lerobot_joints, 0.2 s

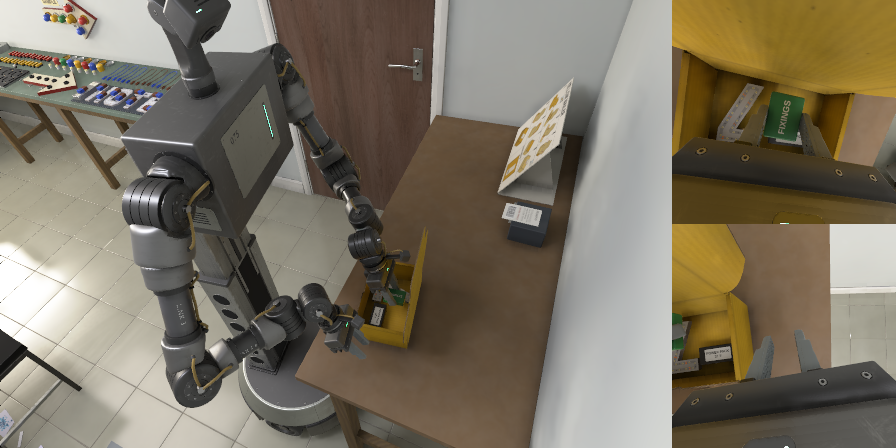R joints 3 32 -54 117 18 -76 38, 403 -203 903, 50 -1 -87, 6 -100 5, 30. L joints 19 5 -56 91 -22 -81 79, 444 -10 882, 37 -7 -93, 0 -100 8, 44. Torso joints 943. Base. Camera 622 -677 1944, -30 62 -73, 94 30 -13
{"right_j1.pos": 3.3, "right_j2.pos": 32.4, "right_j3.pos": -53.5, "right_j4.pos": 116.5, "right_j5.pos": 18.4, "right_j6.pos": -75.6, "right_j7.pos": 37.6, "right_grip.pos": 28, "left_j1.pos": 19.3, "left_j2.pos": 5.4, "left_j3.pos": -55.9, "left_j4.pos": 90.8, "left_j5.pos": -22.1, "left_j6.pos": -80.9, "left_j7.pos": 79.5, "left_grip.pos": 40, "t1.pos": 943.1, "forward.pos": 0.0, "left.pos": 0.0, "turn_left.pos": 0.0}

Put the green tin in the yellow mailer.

{"right_j1.pos": 3.5, "right_j2.pos": 32.5, "right_j3.pos": -53.9, "right_j4.pos": 116.5, "right_j5.pos": 18.7, "right_j6.pos": -75.6, "right_j7.pos": 37.6, "right_grip.pos": 28, "left_j1.pos": 21.5, "left_j2.pos": 0.1, "left_j3.pos": -54.8, "left_j4.pos": 75.1, "left_j5.pos": -23.0, "left_j6.pos": -77.1, "left_j7.pos": 77.4, "left_grip.pos": 36, "t1.pos": 943.2, "forward.pos": 0.0, "left.pos": 0.0, "turn_left.pos": 0.0}
